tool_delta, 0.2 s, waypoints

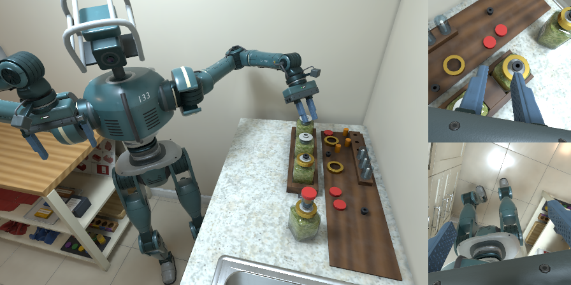R -415 363 497, 0 100 -1, -96 0 -29, 110. L 282 506 746, 24 76 -60, -93 0 -37, 28. Base. Camera 761, -7 61 79, 99 11 0

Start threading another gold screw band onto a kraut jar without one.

R506503503500499500500 L504504503500499500500 B490506500
